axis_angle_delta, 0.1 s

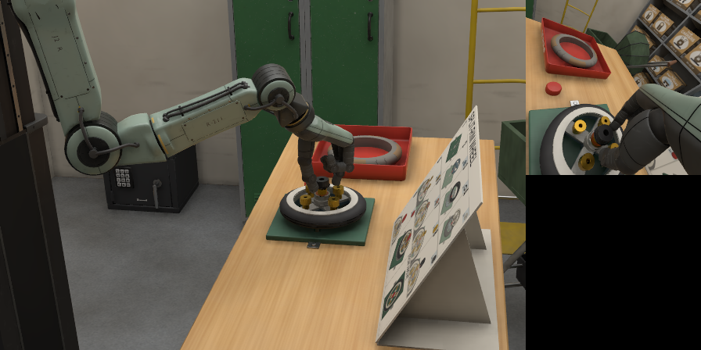R 441 346 98, 0 0 -100, 54 84 0, 20, tips 20 29 149, 20 84 151, 8 52 89, -13 49 79. Camera 1049 -1081 804, -42 81 -41, 89 45 -5

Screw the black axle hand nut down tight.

position: -0.4 2.2 0.0; rotation: -0.61 -0.47 -0.64 0.2; gripper: 1.8; thumb: 0.0 -0.1 0.0; index: 0.0 -0.2 -0.1; middle: 0.0 0.0 0.0; ring: 0.0 0.0 0.0
